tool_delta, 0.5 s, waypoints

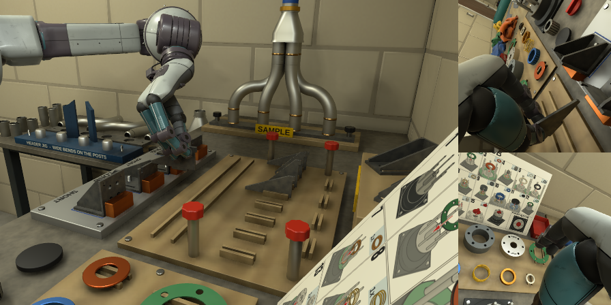R -342 -27 209, 0 100 0, 70 0 -71, 119, tips 21 -14 152, 30 130 154, 6 130 155. L -84 197 574, 40 88 -27, 42 9 91, 0, tips 22 -49 153, 30 -67 155, 6 -68 154. Base. Camera 295, 1 33 94, 100 -2 0

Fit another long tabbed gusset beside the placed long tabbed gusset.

R500500500500500500500 L596478443501500499500t503475490i498516493m500508497 B500500500
